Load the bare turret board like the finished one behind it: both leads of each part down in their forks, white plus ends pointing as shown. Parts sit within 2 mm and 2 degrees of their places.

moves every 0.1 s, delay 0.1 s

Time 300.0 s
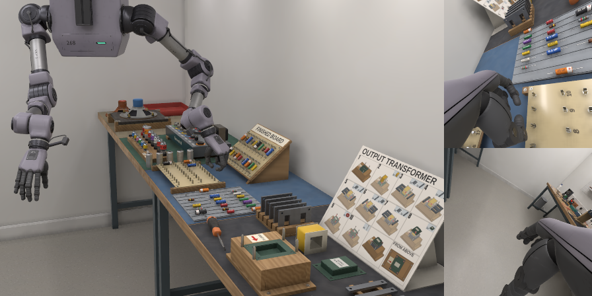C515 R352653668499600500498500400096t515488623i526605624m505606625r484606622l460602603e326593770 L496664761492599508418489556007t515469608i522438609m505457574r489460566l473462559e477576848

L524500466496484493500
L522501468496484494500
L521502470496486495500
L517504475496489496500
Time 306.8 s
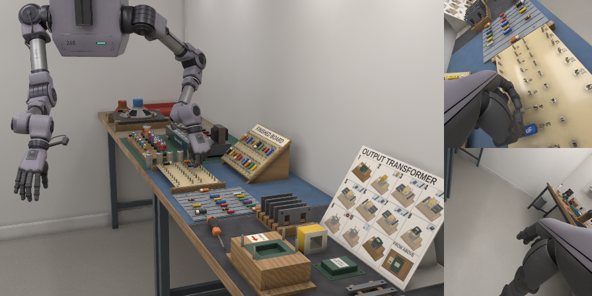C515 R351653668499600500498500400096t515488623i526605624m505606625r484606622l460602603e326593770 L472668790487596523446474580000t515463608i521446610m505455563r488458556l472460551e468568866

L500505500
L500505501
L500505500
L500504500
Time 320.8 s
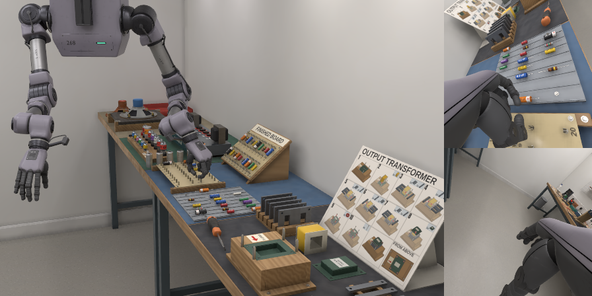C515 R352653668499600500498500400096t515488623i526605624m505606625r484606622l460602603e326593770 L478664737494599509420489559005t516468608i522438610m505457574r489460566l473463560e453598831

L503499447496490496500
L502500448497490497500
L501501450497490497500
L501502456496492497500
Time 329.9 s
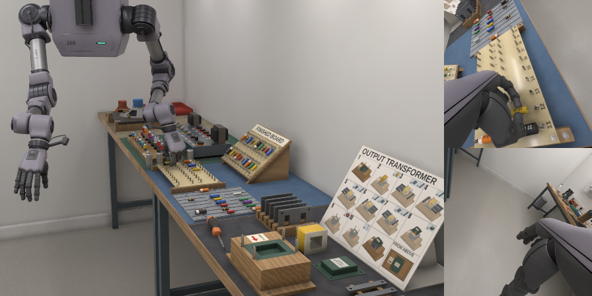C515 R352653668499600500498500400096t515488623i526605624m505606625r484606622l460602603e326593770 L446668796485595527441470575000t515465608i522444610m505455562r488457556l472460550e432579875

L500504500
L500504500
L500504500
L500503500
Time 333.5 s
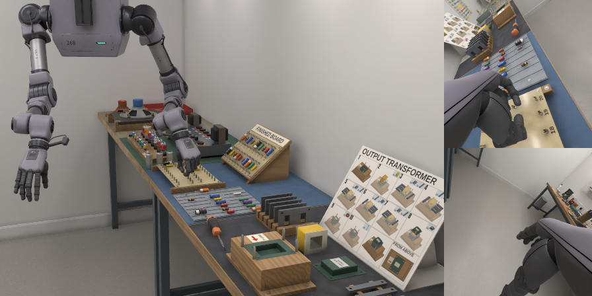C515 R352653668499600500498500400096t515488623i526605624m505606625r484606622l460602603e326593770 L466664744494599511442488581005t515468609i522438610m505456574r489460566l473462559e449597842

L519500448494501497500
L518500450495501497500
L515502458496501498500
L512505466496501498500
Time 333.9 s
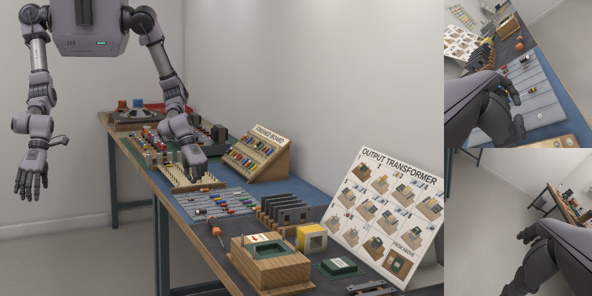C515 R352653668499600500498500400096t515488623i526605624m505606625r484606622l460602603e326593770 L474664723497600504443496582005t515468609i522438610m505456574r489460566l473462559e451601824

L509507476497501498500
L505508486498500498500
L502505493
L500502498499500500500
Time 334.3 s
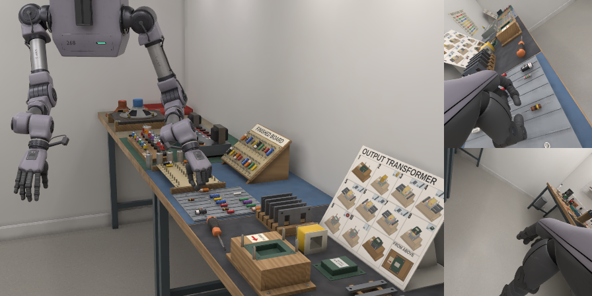C515 R352653668499600500498500400096t515488623i526605624m505606625r484606622l460602603e326593770 L478666714500600501444499583005t515468609i522438610m505456574r489460566l473462559e449602814

hold
hold
hold
hold
L499503498t501499499i500502499
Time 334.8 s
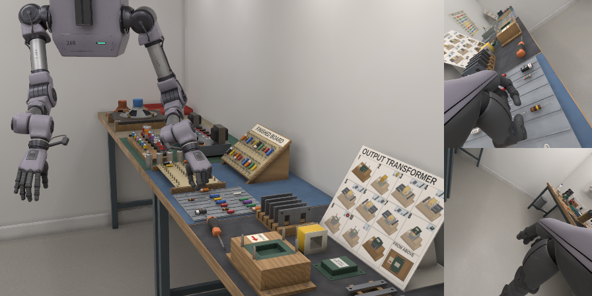C515 R352653668499600500498500400096t515488623i526605624m505606625r484606622l460602603e326593770 L478667714500600500444500583005t515468609i522438610m505456574r489460566l473462559e449602813

L497505495t501496498i500504498m500500498r500500499l500500499
L494508491500499500500t500499499i500501499m500501500r500501500l500500501
L493511490t500501501i500500501r500500501
L494513491500499500500m500500501r500500501l500500501
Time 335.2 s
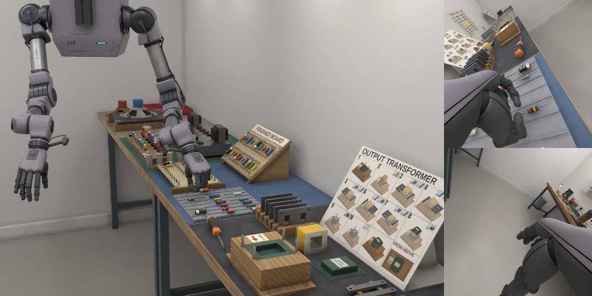C515 R352653668499600500498500400096t515488623i526605624m505606625r484606622l460602603e326593770 L477669712500600500444500583002t516466607i522441608m505456573r489460565l473462559e447603811

L496513494t500501501
L498511497
L499510499
L499508500
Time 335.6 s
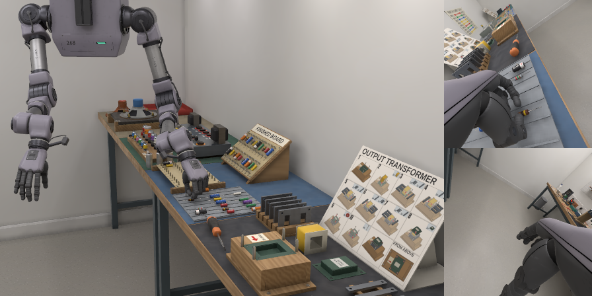C515 R352653668499600500498500400096t515488623i526605624m505606625r484606622l460602603e326593770 L475673709500600500443500582004t516467609i522440610m505456574r489460566l473462560e443604806

L500506500
L500504500
hold
hold
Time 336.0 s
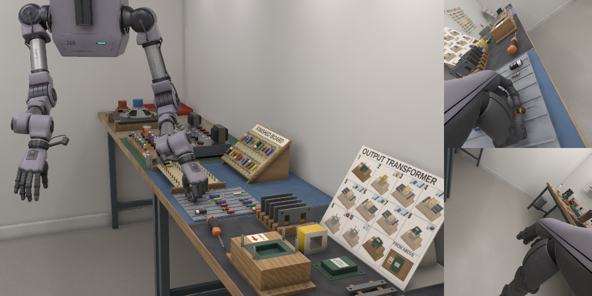C515 R352653668499600500498500400096t515488623i526605624m505606625r484606622l460602603e326593770 L475676709500600500443500582003t516467609i522441610m505456574r489460566l473462560e443604805

Li500499500
Lt500498500i500501500
Lt500495500i500505500
hold
Lt500496500i500505500
Lt500501500i500500501
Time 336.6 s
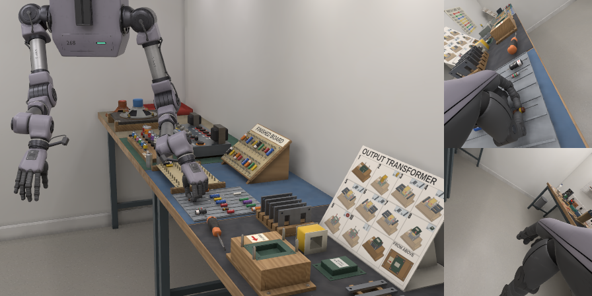C515 R352653668499600500498500400096t515488623i526605624m505606625r484606622l460602603e326593769 L475676709500600500443500582000t516463609i522445609m505456574r489460566l473462560e443604805

Lt500499498i500502498m500500499r500500499l500500499
Lt501496497i500504497m500500497r500500497l500500497
hold
L500499500t501495498i500504498m500500497r500500497
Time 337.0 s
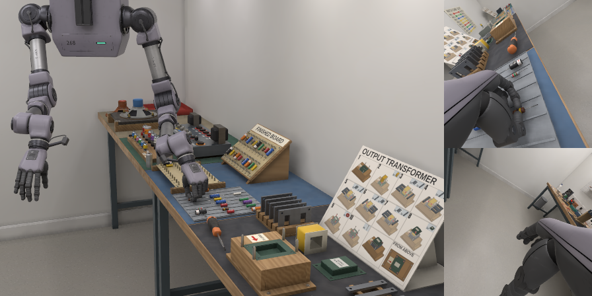C515 R352653668499600500498500400096t515488623i526605624m505606625r484606622l460602603e326593769 L474676709500600500443500582000t516463608i522445609m505456572r489460564l473462558e443604805

L500496499i500505497m500500497r500500497l500500498
L500493500t501494498i500506497m500500497l500500498
L501488500m500500497r500500497l500500498
L500483501m500500497r500500497l500500498
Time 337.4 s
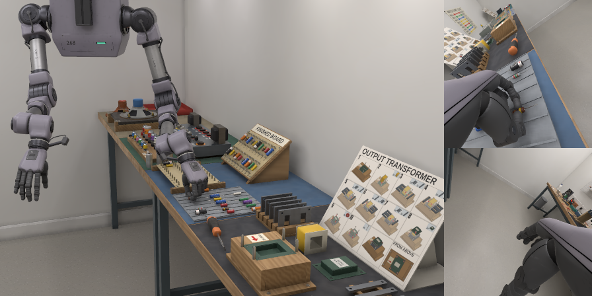C515 R352653668499600500498500400096t515488623i526605624m505606625r484606622l460602603e326593770 L474675709500600500443500582000t516463608i522445609m505456569r489460561l473462555e443604806

L499478503
L497477508m500500497r500499497l500499498
L494482519502500501500
L491490529503500501500
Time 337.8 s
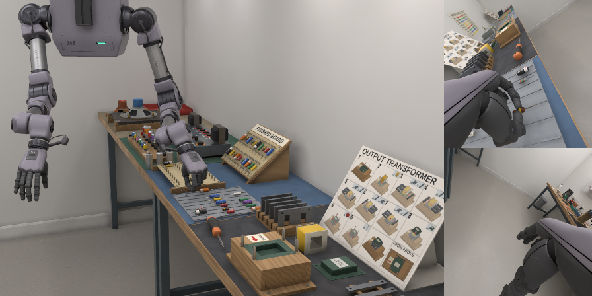C515 R352653668499600500498500400096t515488623i526605624m505606625r484606622l460602603e326593769 L474666712500600500443500582000t516463608i522445609m505456565r488459557l473462553e445604810

L489496537503500502500m500499498r500499499l500499498
L487499543503500502500
L486501548504501502500
L484501550504501502500
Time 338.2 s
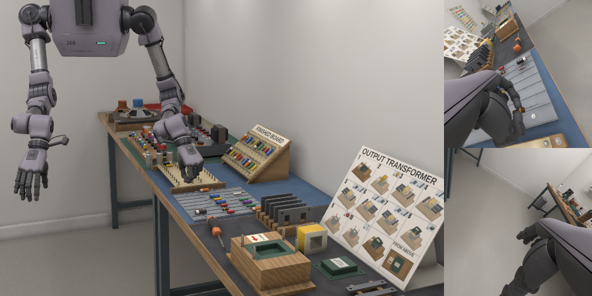C515 R352653668499600500498500400096t515488623i526605624m505606625r484606622l460602603e326593769 L469664728497600504443495582000t516463608i522445609m505455563r488458556l472461551e447602824

L484501551504500503500
L484500553504500503500
L484500553504501503500
L484500551504501502500
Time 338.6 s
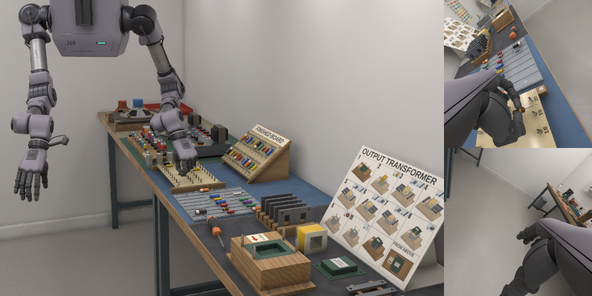C515 R352653668499600500498500400096t515488623i526605624m505606625r484606622l460602603e326593769 L462664749494599510444489582000t516463608i522445609m505455563r488458556l472461551e446598843

L484501551504500502500
L484501551504500503500
L486501548504500503500
L488501542504500502500
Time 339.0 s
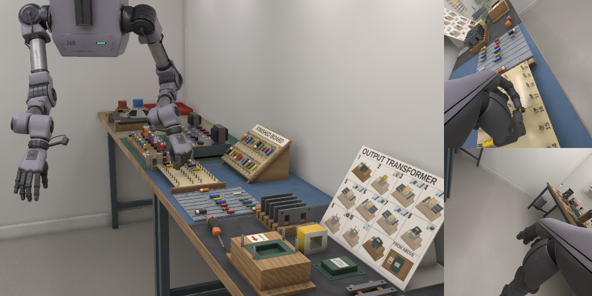C515 R351653668499600500498500400096t515488623i526605624m505606625r484606622l460602603e326593769 L454664770491598515445483581000t516463608i522445609m505455563r488458556l472461551e442589860

L489502535503500502500
L490504527502501502500
L494505520502501501500
L496506513
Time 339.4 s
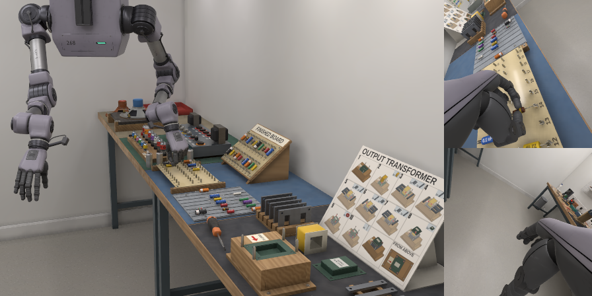C515 R352653668499600500498500400096t515488623i526605624m505606625r484606622l460602603e326593769 L450665784489598519446478581000t516463608i522445609m505455563r488458556l472461551e437582870

L498504506
hold
hold
L500501502500500502500
L500503504499501503500
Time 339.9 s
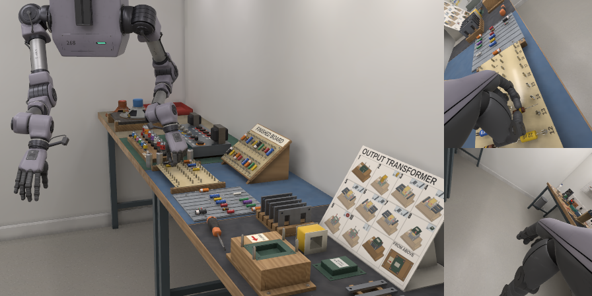C515 R352653668499600500498500400096t515488623i526605624m505606625r484606622l460602603e326593770 L449667787489597519446478581000t516463608i522445609m505455563r488458556l472461551e436581872

L500503506499501504500
L499503506499501504500t501495498i500507495r500499500l500499500
L499503504
L500504501
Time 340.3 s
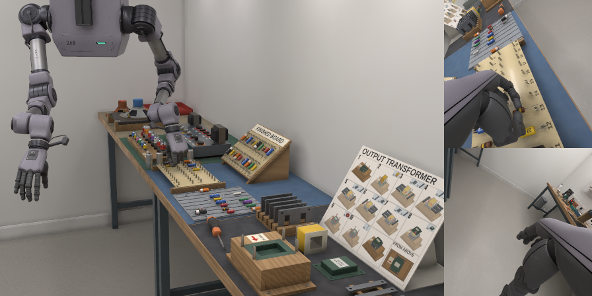C515 R352653668499600500498500400096t515488623i526605624m505606625r484606622l460602603e326593770 L449668789484597518448476582000t516463608i522445609m505455563r488458556l472460551e439579873

L500505499
L500505500
L500505500
L500505500
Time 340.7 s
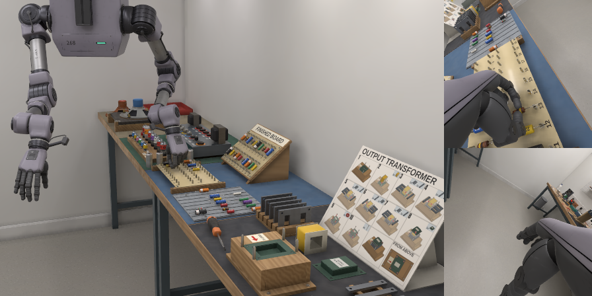C515 R352653668499600500498500400096t515488623i526605624m505606625r484606622l460602603e326593770 L449670789484597518448476582000t516463608i522445609m505455563r488457556l472460551e439579873

L500505500
L500504500
L500502500
hold
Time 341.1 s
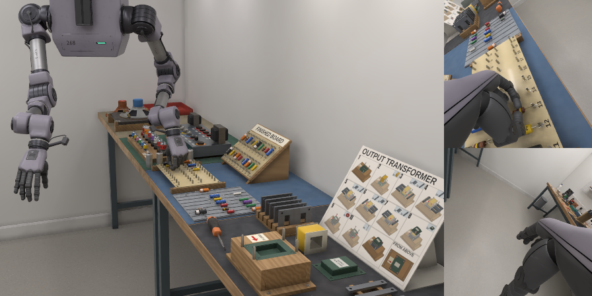C515 R352653668499600500498500400096t515488623i526605624m505606625r484606622l460602603e326593770 L449671789484597518448476582000t515463608i522446609m505455563r488457556l472460551e438580872

hold
Lt501497499i500503498
Lt500500501i500499500
Lt500501500
Lt500501500i500499500
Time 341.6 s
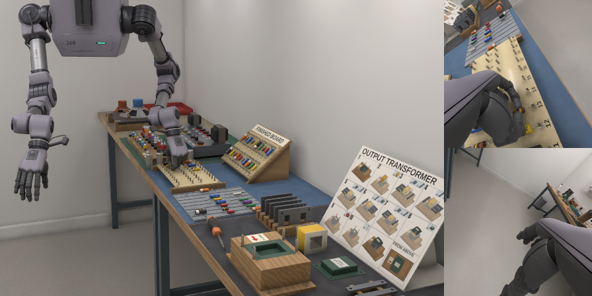C515 R352653668499600500498500400096t515488623i526605624m505606625r484606622l460602603e326593770 L449671789484597518448476582000t515464609i522445609m505455563r488457556l472460551e438580872

Lt500501499i500499500
Lt500502499i500498500
Lt500503499i500496500
Lt500502500i500495501
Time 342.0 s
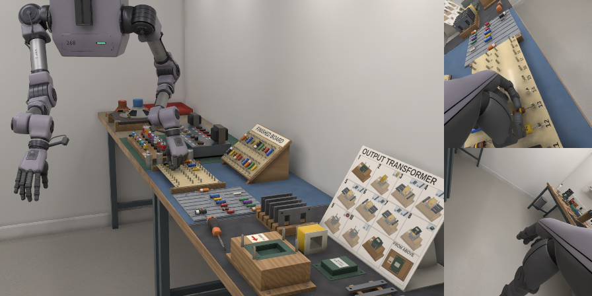C515 R352653668499600500498500400096t515488623i526605624m505606625r484606622l460602603e326593770 L449671789484597518448476582001t515466608i522445608m505455563r488457556l472460551e438580872

hold
Li500496501
L500499500
L500495500i500497501
L500490500
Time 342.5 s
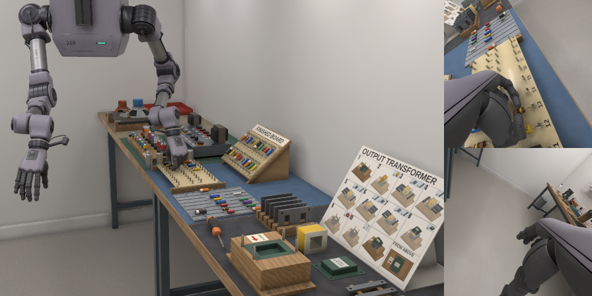C515 R352653668499600500498500400096t515488623i526605624m505606625r484606622l460602603e326593770 L449671789484597518448476582004t515467608i522441608m505455563r488457556l472460551e438580872

L500483499i500500501m500501505r500502504l500501503
L500482493499501500500m500502507r500503506l501502505
L500485482499502500500i500501500m500502508r500503507l501502506
L499492469499502499500m500500506r500501506l500501505
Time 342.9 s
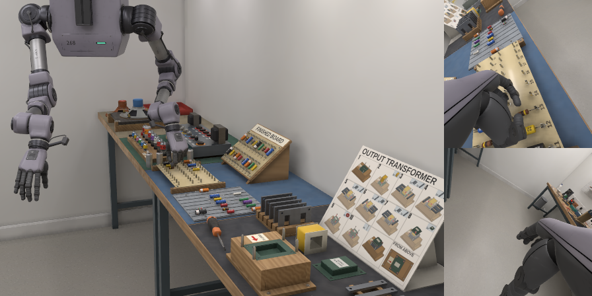C515 R352653668499600500498500400096t515488623i526605624m505606625r484606622l460602603e326593769 L449665788484597518448476582004t515467608i522439610m505456567r488459559l473461554e440578874

L498496459498503498500m500499504
L498499455498503498500m500499503l500500502
L499500451498504498500r500500501
L499500447497504498500
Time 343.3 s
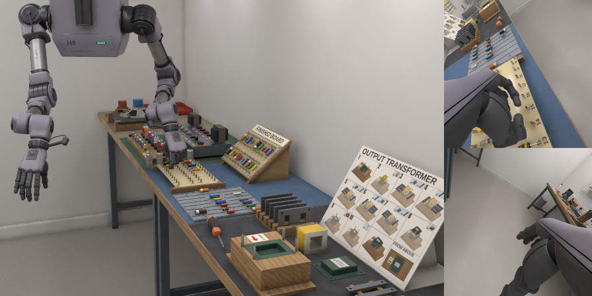C515 R351653668499600500498500400096t515488623i526605624m505606625r484606622l460602603e326593770 L448663773486598516451479585004t515467608i522440609m505456573r489460565l473462559e439587864

L499500448497504498500
L498500448498504498500
L499500448498504498500
L499499447497503498500
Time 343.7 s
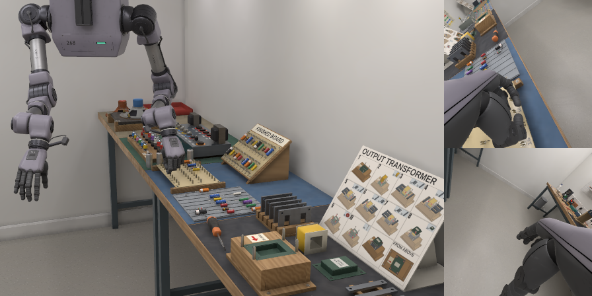C515 R352653668499600500498500400096t515488623i526605624m505606625r484606622l460602603e326593770 L448664752490599514456483588004t515467608i522440609m505456574r489460566l473462559e436598847

L499499448497503498500
L498500448498504497500
L498500447498504497500
L499500448498504498500
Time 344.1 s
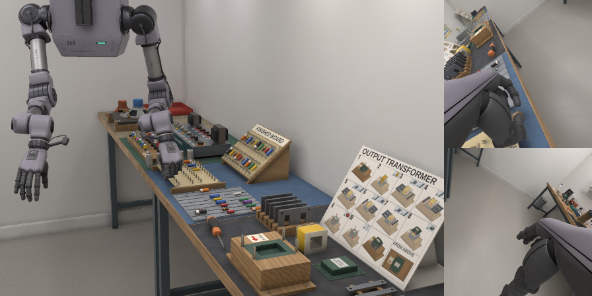C515 R352653668499600500498500400096t515488623i526605624m505606625r484606622l460602603e326593770 L448663730493599511460487591004t515467608i522440609m505456574r489460566l473462559e433605827

L499499451498503498500
L499499457498503498500
L498500464498503498500
L499501474498502499500
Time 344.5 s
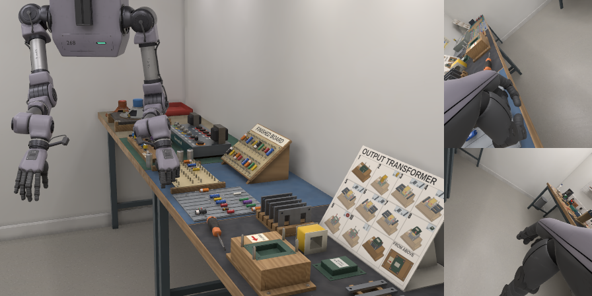C515 R352653668499600500498500400096t515488623i526605624m505606625r484606622l460602603e326593770 L448663709497600509464490593004t515467608i522440609m505456574r489460566l473462559e430607808

L500501481498502499500
L500501489
hold
hold
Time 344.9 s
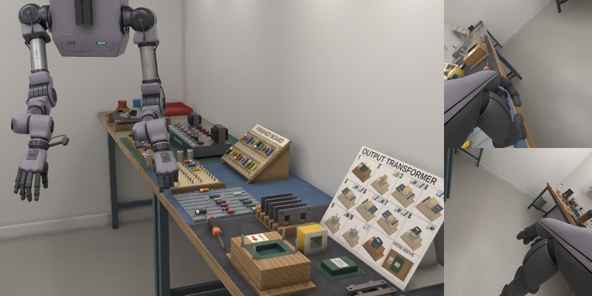C515 R352653668499600500498500400096t515488623i526605624m505606625r484606622l460602603e326593770 L448664701498600507467492594004t515467608i522440609m505456574r489460566l473462559e429606800

hold
hold
B501500501
B508501507
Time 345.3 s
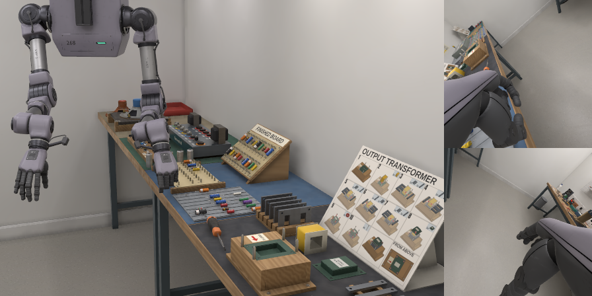C515 R352653668499600500498500400096t515488623i526605624m505606625r484606622l460602603e326593770 L448664701498600507467493594004t515467608i522440609m505456574r489460566l473462559e429606800

B521503518
B536506532
B549509543
B557510550
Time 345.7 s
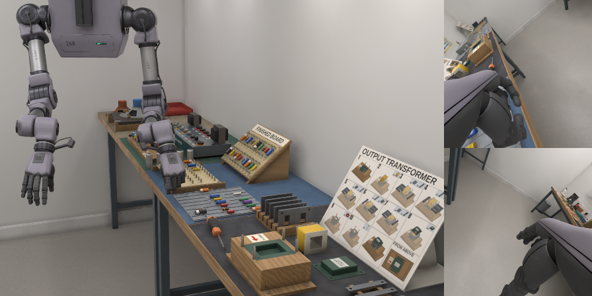C515 R363653658499600500504500400096t515488623i526605624m505606625r484606622l460602603e329593760 L457664696498600507461493592004t515467608i522440609m505456574r489460566l473462559e431606796

B560510552
B559510552
B551509545
B540507536
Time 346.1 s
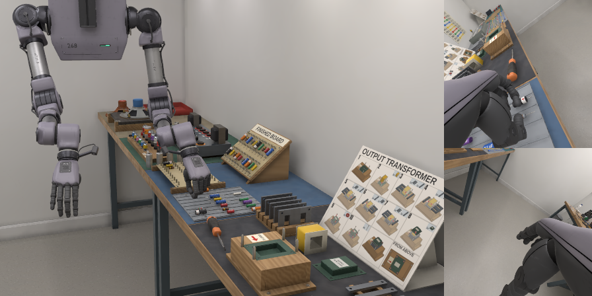C515 R392653634499600499519499402096t515488623i526605624m505606625r484606622l460602603e343593732 L479663686497600506448493585004t515467608i522440609m505456574r489460566l473462559e439606782

B526504524
B511502510
hold
hold
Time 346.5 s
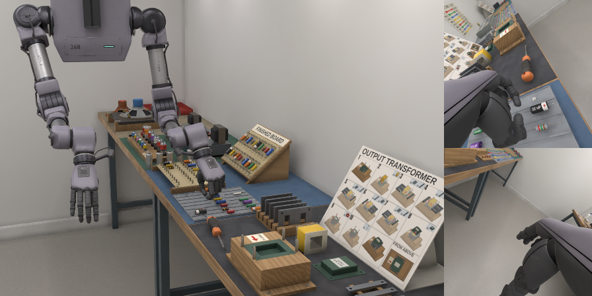C515 R404653626499600499524500403096t515488623i526605624m505606625r484606622l460602603e352593718 L489663684496600506443493582004t515467608i522440609m505456574r489460566l473462559e443606775

hold
hold
hold
hold
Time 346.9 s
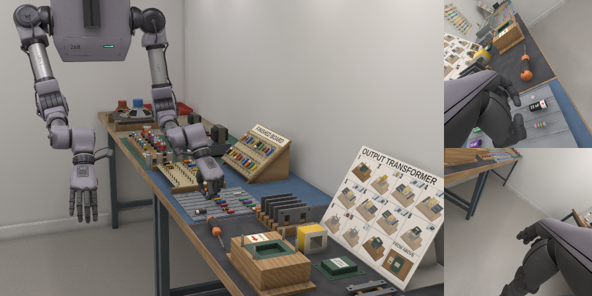C515 R404653627499600500524500403096t515488623i526605624m505606625r484606622l460602603e352593718 L488664684497600506443493582004t515467608i522440609m505456574r489460566l473462559e443606775

L498503497t500502500i500498500
L496507494t500503500i500497500
L493512491500501500500
L492515489
L493515489500501499500
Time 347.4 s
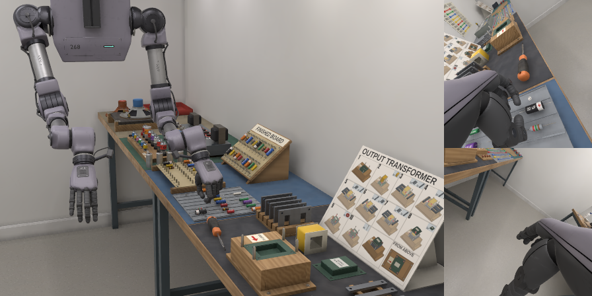C515 R404653627499600499524500403096t515488623i526605624m505606625r484606622l460602603e352593718 L487666682496600506443493582007t515470608i522438609m505456574r489460566l473462559e442606773

L494515491
L496514495
L499513499
L500510500
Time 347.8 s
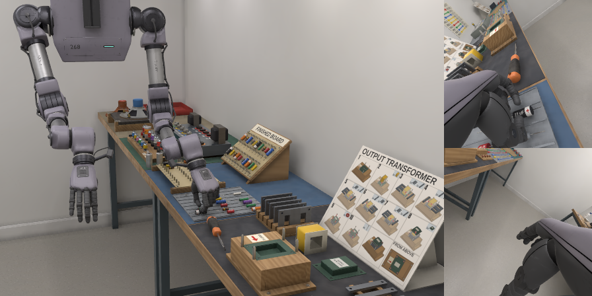C515 R404653627499600499524500403096t515488623i526605624m505606625r484606622l460602603e352593718 L484673678497600507444493582008t515470608i522437609m505456574r489460566l473462559e440606768

L500507500
L500504500
hold
hold
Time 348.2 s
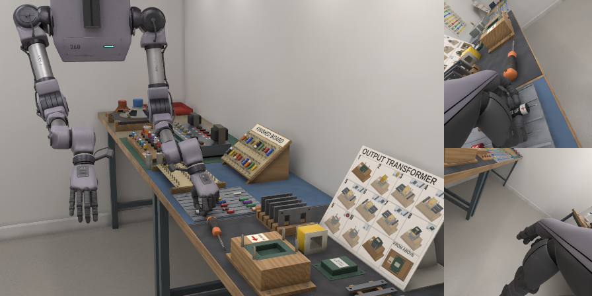C515 R404653627499600499524500403096t515488623i526605624m505606625r484606622l460602603e352593718 L484676678497600507444493583008t515470608i522437609m505456574r489460566l473462559e440606767

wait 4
L499500501
hold
hold
hold
